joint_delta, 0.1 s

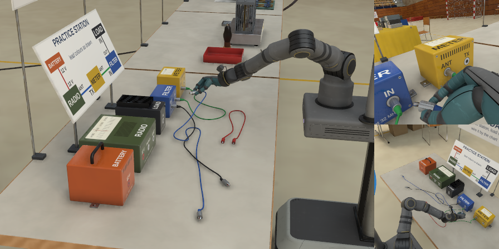R joints 125 -59 117 114 -19 -29 135, 616 8 63, 67 43 -60, 54 -84 0, 4, tips 14 27 104, 13 50 106, 6 38 53. Torso joints 439. Base. Camera 302 2012 821, 16 -90 -41, -98 -17 1

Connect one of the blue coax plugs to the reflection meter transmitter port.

R544484499479533567514496t501511496i502489496m500500500 B500500500
